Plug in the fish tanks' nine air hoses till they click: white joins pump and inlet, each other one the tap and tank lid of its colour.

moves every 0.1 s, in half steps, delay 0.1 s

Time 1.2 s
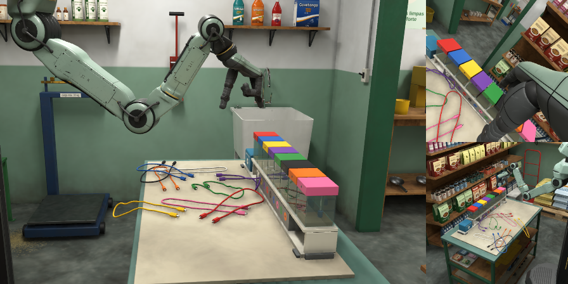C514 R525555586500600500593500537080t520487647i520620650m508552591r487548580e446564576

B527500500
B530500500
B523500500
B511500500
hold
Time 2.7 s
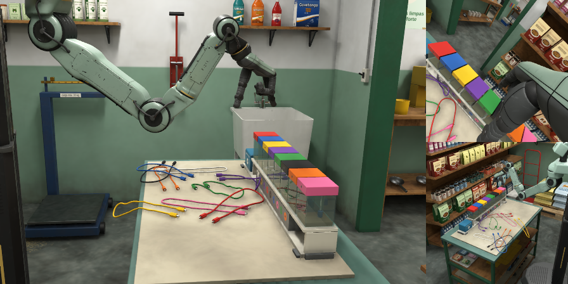C514 R537554591500600500593500537080t520487647i520620650m508552589r487549580e458564581

R494562523511540509500t500508501i500494499
R488588534515558510500t500510501i500495499
R486610543518568509500t500509500i500496498
R485618547517572508500t500506499i500495499
R482620545515570504500t500506499i500493500
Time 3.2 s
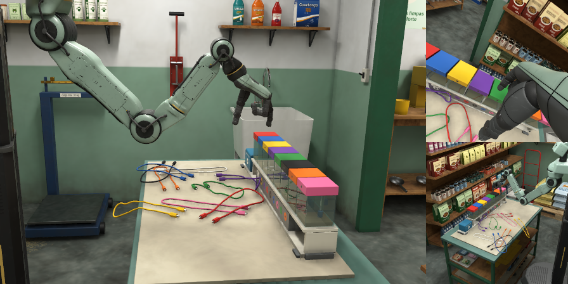C514 R535574599495599514600506495062t520499650i520609650m508552589r487549580e447577588

R481616543512566497500t500508500i500491495
R476612542512560492500t500509499i500490489
R473610543508556486500t500509494i501491485
R475610544508550483500t501510486i502492486
R474612546508542481500t502510482i502491492
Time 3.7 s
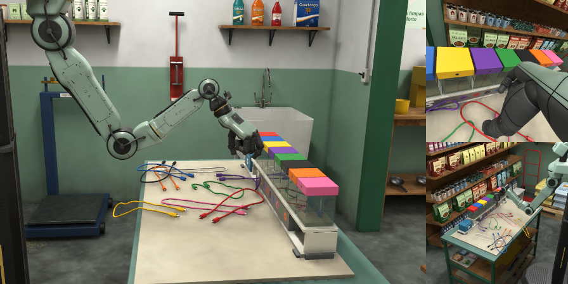C514 R530606611511596526579507439042t520512647i520593639m508552589r487549580e423593598

R473610543509536479500t502509487i502491497
R474602538509526479500t501509493i502490499
R477588532508518481500t500509498i501490500
R485562519504510488500t500508499i500495500
R494536508504504495500i500495500
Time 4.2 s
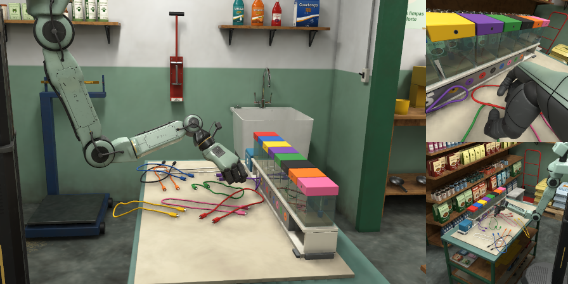C514 R524635623536589526558500419018t522528629i524578630m508552589r487549580e403600600

R499516502t500506500
Rt500502500i500499500
Rt501505498i502492497m500501498r500500498
Rt500499500i500499500m500501500r499500500
R507500503500502500500t500502501m500500501r500500501
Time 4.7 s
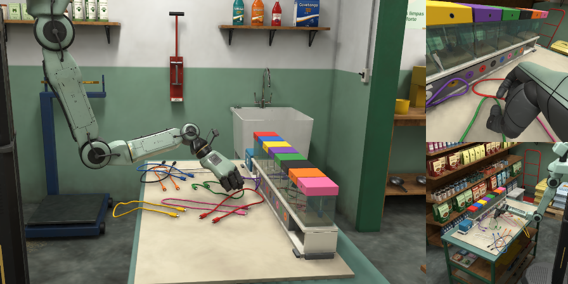C514 R523639623539588527557500418007t522536628i524572630m508552589r487549579e401601599

R534500512500508500500t500504499i500499499m500500501r500500501
R561502520500514500500t501512495i502489495m500500497r500500497
R567506523499516502500t500501500i500502501m500500501r500499500
R558514521500514500500r500500501
R536524513500510500500m500500502
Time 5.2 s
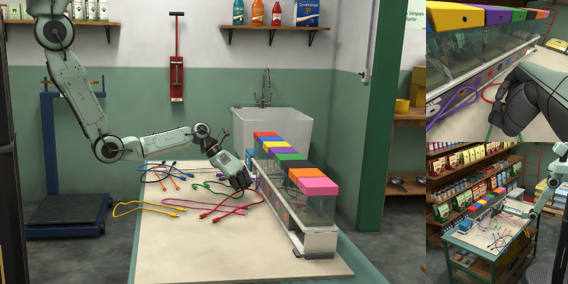C514 R534640627541588523549500413000t523544626i525566628m508552588r486548578e413596605

R516530505
R504528501
R500522500
R500512500
hold
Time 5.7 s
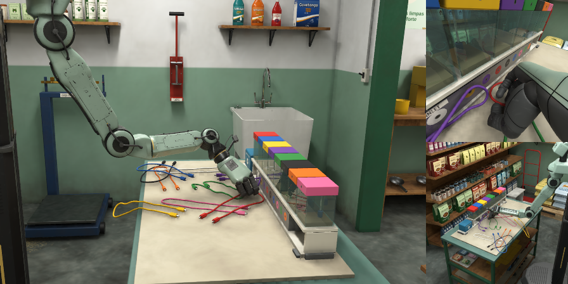C514 R540647629542588521545500411005t522539628i524573631m508552590r487548580e420593608

R498500499
hold
hold
hold
Rt500503500i500498500
Rt500506500i500495500
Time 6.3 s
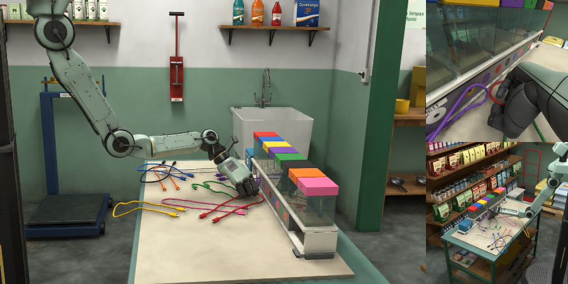C514 R539648629542588521545500411005t522539628i524573631m508552590r487548580e419593608

Ri500495500
Ri501495500
Rt500503500i501495500
Rt500503500i501495500
Rt500504500i501494499
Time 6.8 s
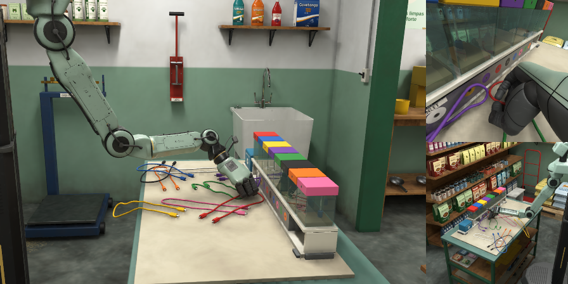C514 R539648629542588521545500411000t522544629i525566632m508552590r487548580e419593608

Rt500500499i501494498
Rt501507496i501492495m500500499r500500499
Rt502519489i503482488m500500496r500500497
Rt504528482i505475480r500500496
Rt504528482i506475480m500500496
Rm500500496r500500497
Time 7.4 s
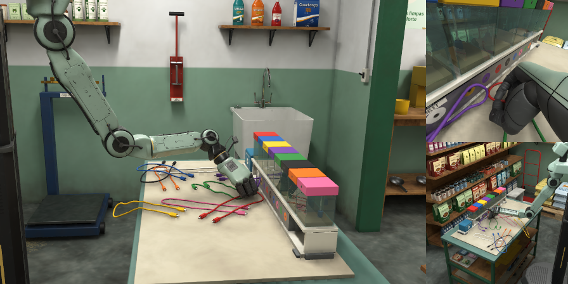C514 R539648629542588521545500411000t523548627i526562630m508552586r487549577e419593608

Ri506475481m500500496r500500497
Rm500500496r500500497
Rm500500496r500501497
Ri506475480m500500496r500501497
Rm500500497r500501497
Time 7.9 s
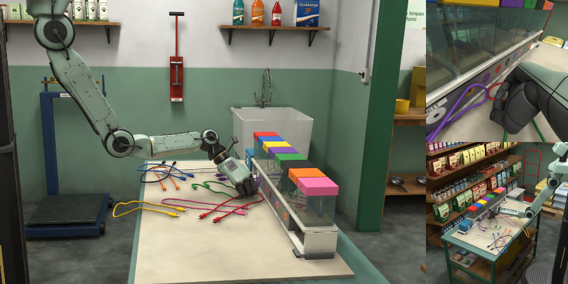C514 R539648629542588521545500411000t523549627i525562630m508553580r486549572e419593608

Rm500501497r500501497
Rr500501497
Rm500501499r500501498
Rr500501499
hold
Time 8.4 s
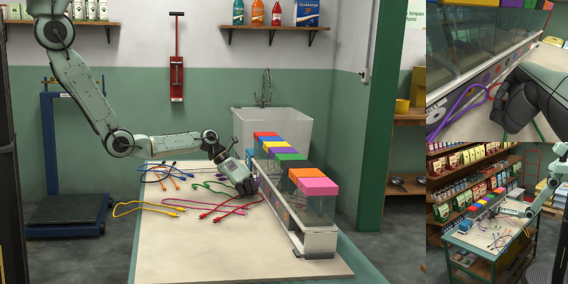C514 R539648629542588521545500411000t523549627i525562630m508554576r486552568e419593608

hold
R499498502
R497488500
R493474499
R481456498
R473448499
R481466498
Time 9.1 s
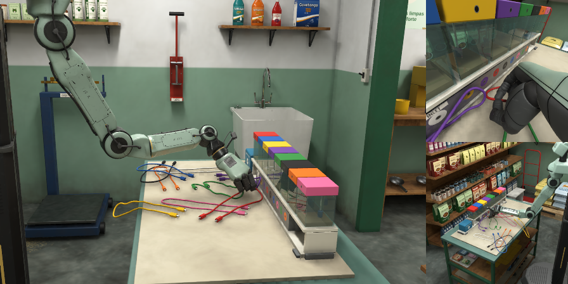C514 R537642629542588521545500411000t523549627i525562630m508554576r486552568e417594607

hold
hold
hold
hold
hold
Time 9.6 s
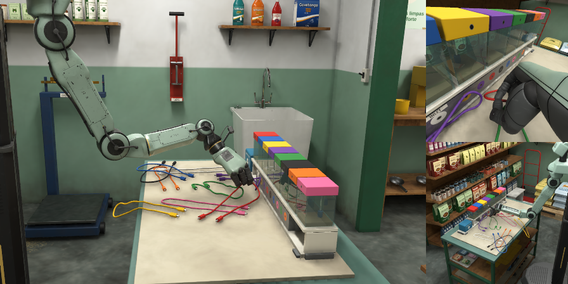C514 R535638628542588521545500411000t523549627i525562630m508554576r486552568e415595607

hold
hold
R500498500
R500488497500502500500
R496476489
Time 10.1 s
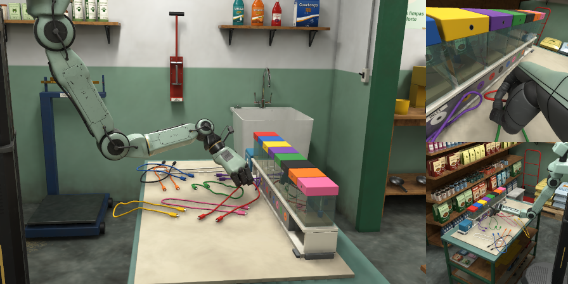C514 R535638628542588521545500411000t523549627i525562630m508554576r486552568e415595607

R484468459500506503500
R472468429501508508500
R462470410501510511500
R455472403501512511500
R452476403502510510500
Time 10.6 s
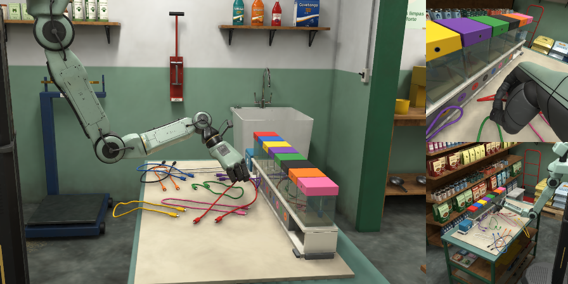C514 R529630614539590519539503408000t523549627i525562630m508554576r486552568e412597602

R451478404501510508500
R449478403498510509500
R449478403498510506500
R451480402498512506500
R451482402496512505500
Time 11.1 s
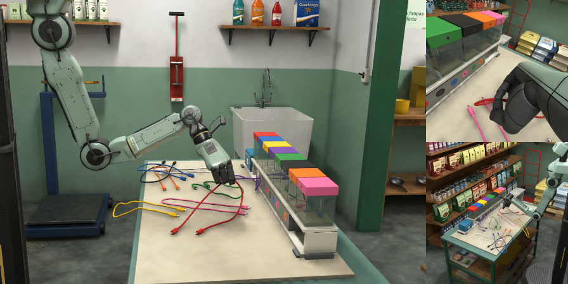C514 R515623587534593517530507405000t523549627i525562630m508554576r486552568e403601593

R451484402496512505500
R449486403496514505500
R449488403495516503500
R451490402495516503500
R448492402495516503500
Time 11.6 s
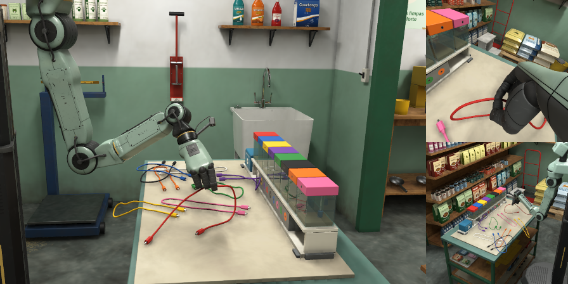C514 R501619559532594511518505402000t523549627i525562630m508554576r486552568e396602588

R448494402495518503500
R449494403495518503500
R449496403493518505500
R447498403492518504500
R447502403493518502500
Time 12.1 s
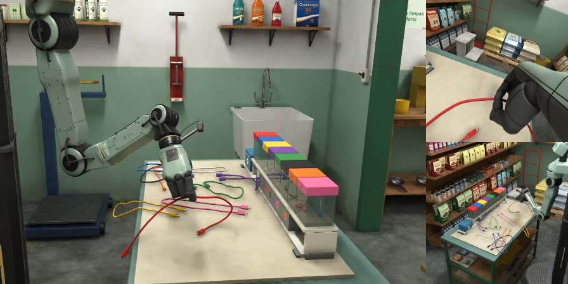C514 R487617531530595502502502400000t523549627i525562630m508554576r486552568e392603585

R449508403493520499500
R452514403493520499500
R454528404494520498500
R458542408494522495500
R462560413493522492500
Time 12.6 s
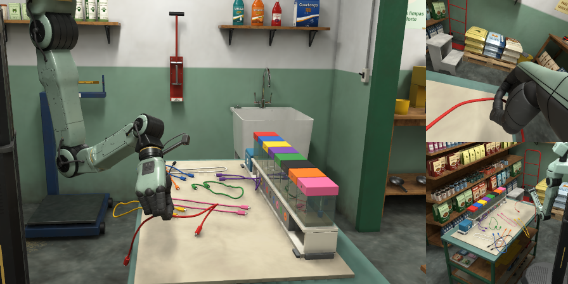C514 R473620504530595493484498401000t523549627i525562630m508554576r486552568e390603581

R467570420495522491500
R468580428497522488500
R470584435498520486500
R469578442499516489500
R470566448498512490500
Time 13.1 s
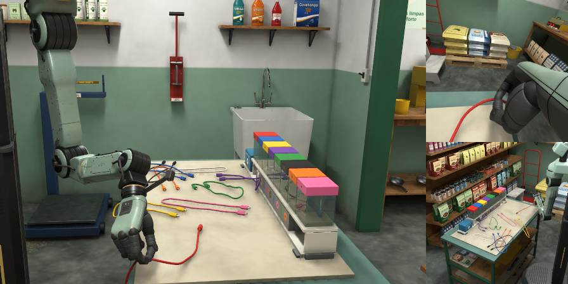C514 R463640482537592485465499406000t523549627i525562630m508554576r486552568e387603580

R477544461
R486522476
R494508488
R498502496
hold
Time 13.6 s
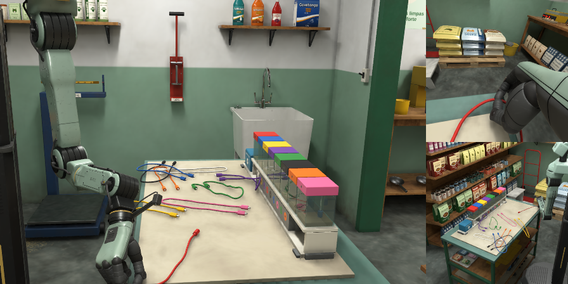C514 R458650473540590482460500408000t523549627i525562630m508554576r486552568e387603578

hold
hold
hold
hold
Ri506476481
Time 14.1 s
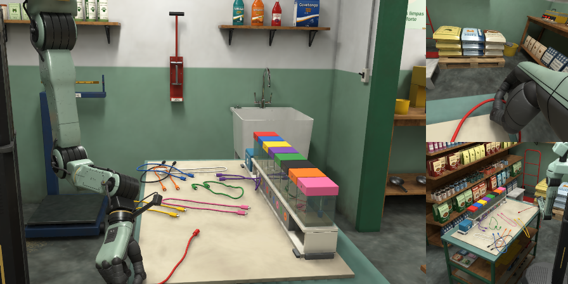C514 R458650472540590482460499408000t523549627i525562630m508554576r486552568e387603578

Rt502515492i503486489m500499503r500499502
R500498500t500492499i499509498m500499505r500499506
Rt500479502i497525500m500497510r500497511
Rt499473503i496528501m500498509
Rt500481502i498519501m500501508r500499505
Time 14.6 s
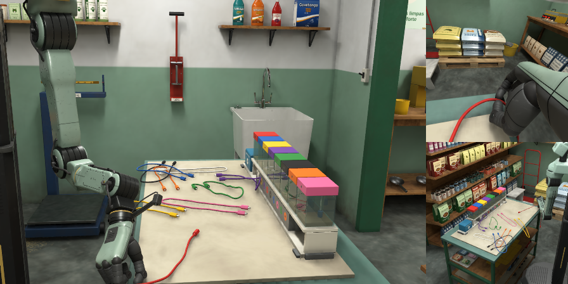C514 R458650472540590482460499408003t522541627i524573629m508552582r486550574e387603578

Rt499488501i499506500r500500502
Rt500493500
Rt499495500i500499500
hold
Rt500498500
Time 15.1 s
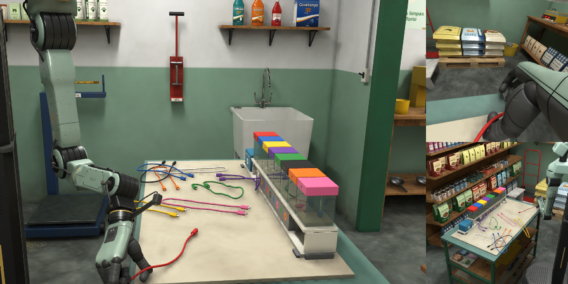C514 R458650472540590482460500408032t522520629i522590630m508553590r486548580e387603578

R500500500t499499500
hold
R502498501t499500500
hold
R500498500t500501500
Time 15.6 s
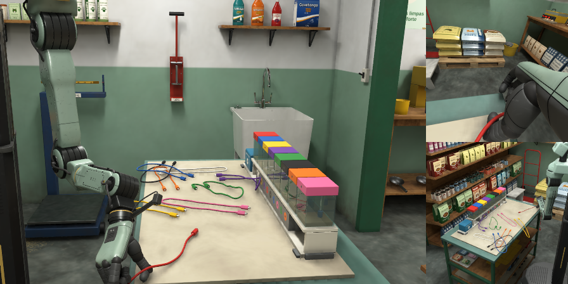C514 R458650472540590482460500408032t522520629i522590630m508553590r486548580e387603578

R500494500t500502500
R500482500
R500472500
R500466500t501501500
R500464500
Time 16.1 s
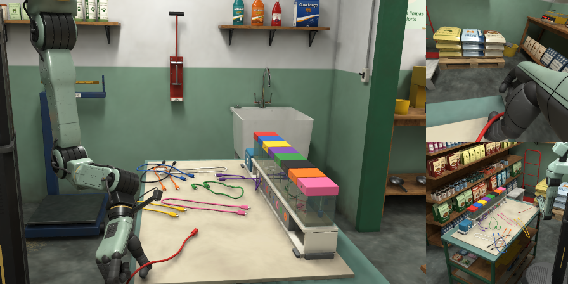C514 R458646473540590482460499408030t521522629i522590630m508553590r486548580e387603578

R500464500
R500468500
R500482500
R500494500
hold
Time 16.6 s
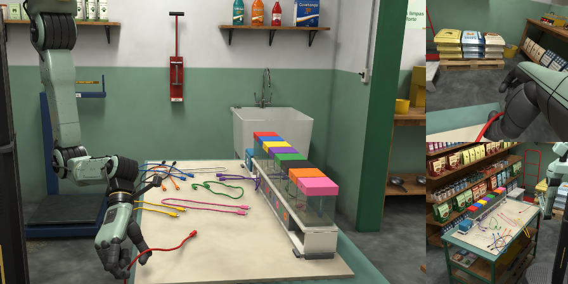C514 R458638473540590482460499408029t522523629i522590630m508553590r486548580e388603577

hold
hold
hold
hold
Rt499500500
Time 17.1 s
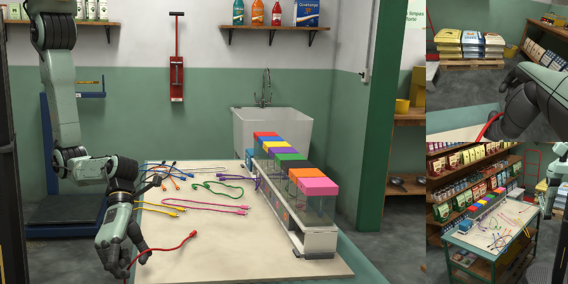C514 R458638473540590482460499408029t522523629i522590630m508553590r486548580e388603577

hold
hold
Rt500499500
hold
hold
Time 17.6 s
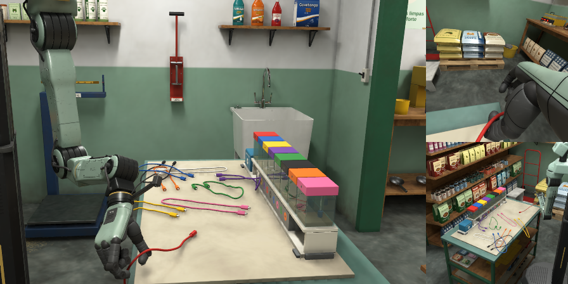C514 R458638473540590482460499408029t521523629i522590630m508553590r486548580e388603577

hold
hold
Rt501500500
hold
hold
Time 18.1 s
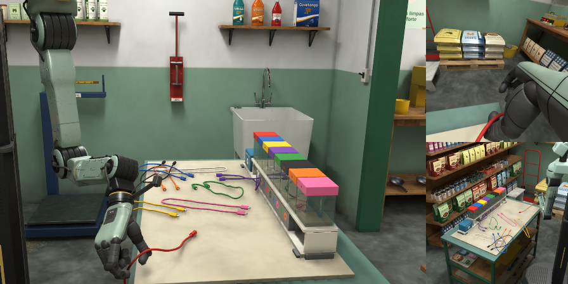C514 R458638473540590482460499408030t521522629i522590630m508553590r486548580e388603577

hold
hold
Rt500501500
hold
Ri500499500
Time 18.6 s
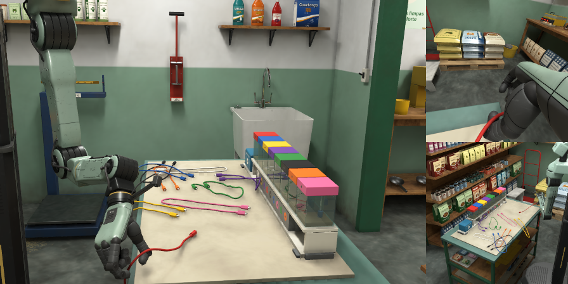C514 R458638473540590482460499408030t522522629i522590630m508553590r486548580e388603577

R498498499t500504500i500495500
R496498499
R494498501i500495500
R493498499t500504500i500495500
R494498498i500495500
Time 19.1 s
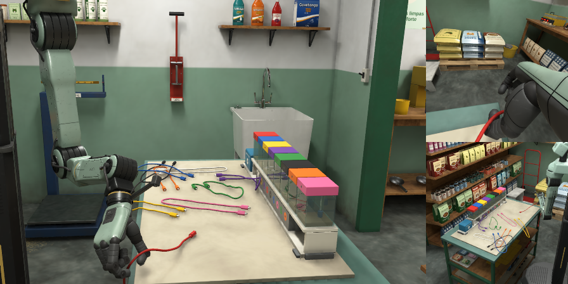C514 R457638472540590482460499408023t522526629i522585630m508553590r486548580e388603577

R496498499t500503500i500495500
R494498501t500503500i500495500
R494498501t500503500i500495500
R494498501t500503500i500495500
R493498499t500504500i500495500
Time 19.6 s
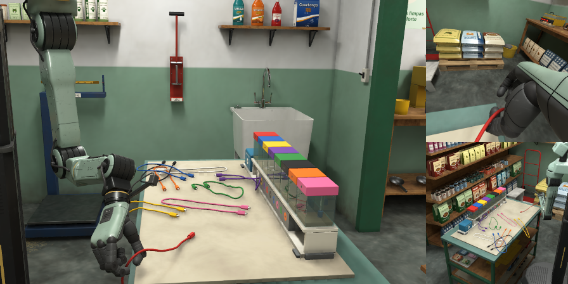C514 R455637472540590482460499408014t522532629i523577630m508553590r486548580e387603578

R493498499t500504500i500495500
R496498499t500504500i500495500
R496498499t500504499i500495500
R493496499t500504499i500495500
R493484499501500498500t500504500i500495500
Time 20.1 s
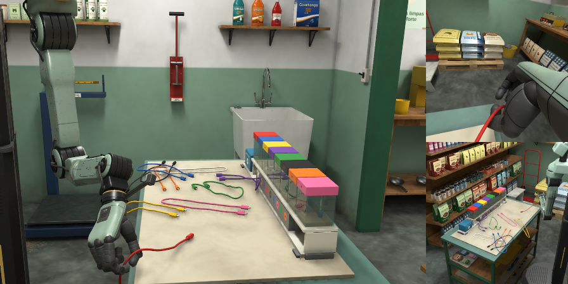C514 R454637472540590482460499408004t522537629i524569631m508553590r486548580e386603578

R491468498500498497500t500504500i500495500
R490452497500496497500t501504500i501495499
R487442497500496497500t500505500i501495499
R485428496498496496500t500505500i501496499
R484416495499494494500t500505500
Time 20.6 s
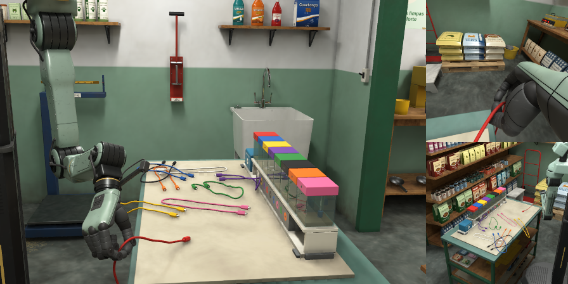C514 R451627471542589483462500408000t522543629i526561630m508553590r486548580e386603578

R487412494499494494500t500505499
R489412494498494493500t500506499i500498499
R494410495498492493500t500506499
R497408495498492493500t501506499
R499408494496492492500t501506499
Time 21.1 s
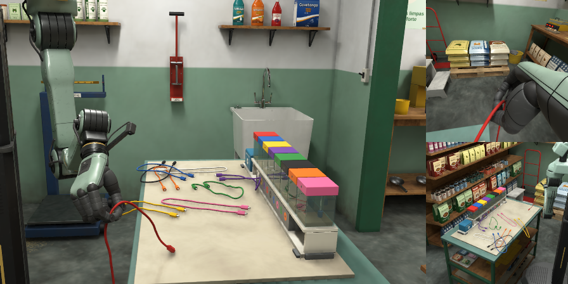C514 R448602470549586484468500405000t521547630i525562631m508553590r486548580e388602571

R499410494496490492500t501504498i500499499
R501410496499490492500t502507495i502493496m500500498r500500499
R504410498499490492500t503517489i503484489m500499496r500500497
R509412505499490492500t505525482i505476481r500500496
R517414514499490492500t506528479i505474478m500500496r500500496
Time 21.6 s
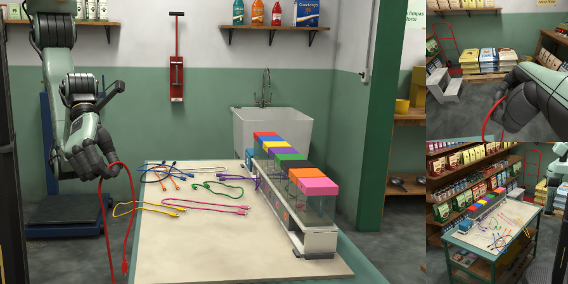C514 R449577469557581486476500403000t521549629i527561631m508553588r486548579e394598558

R531430532499490494500m500500496r500500497
R543450552500492497500i506475479m500500496r500500497
R550470566500494497500m500500496r500501497
R555488572500496497500m500500496r500501497
R555500572501496498500m500500496r500501497
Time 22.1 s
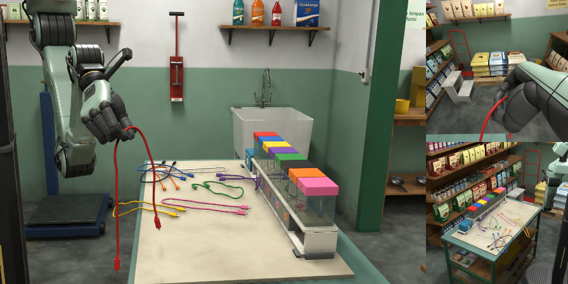C514 R458560480562578490483500401000t520550629i526561630m508552581r486549573e402593551

R555504572m500500497r500501497
R556506571500496500500m500501498r500501497
R556508571500496500500m500501498r500501498
R555508572501496498500m500501499r500501499
R551506574501496498500m500501499r500501499
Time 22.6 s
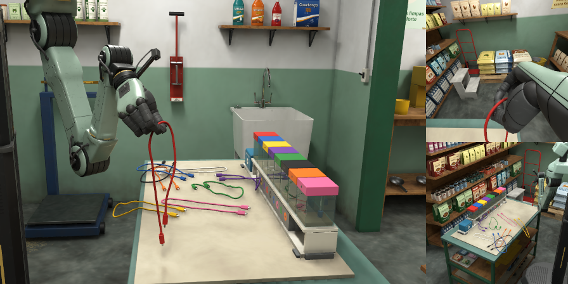C514 R474561500562578491486500401000t520550629i525561630m508553576r486551568e409595562

R543508578500496500500
R537512581500496500500
R530512578500496500500
R523510570
R517510559503498500500
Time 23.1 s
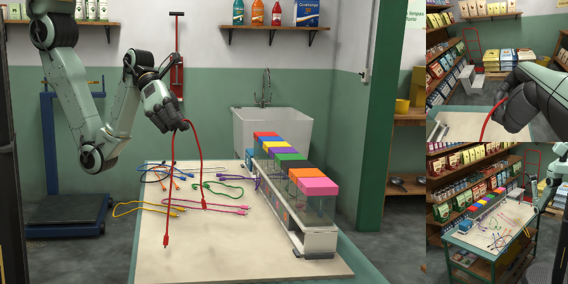C514 R485563522563577493489499401000t520550629i525561630m508554576r486552567e411597574

R512508546503498500500
R506504528
hold
R500500500500498500500
hold
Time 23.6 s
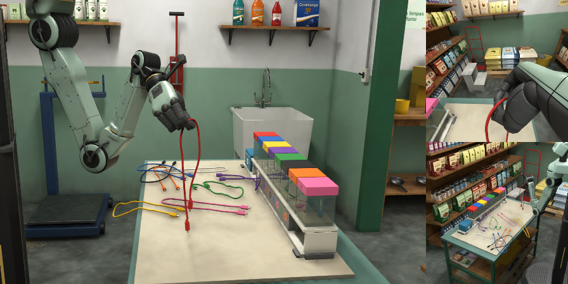C514 R488565533563577494490500401000t520550629i525561630m508554576r486552567e411598580

hold
hold
hold
hold
hold
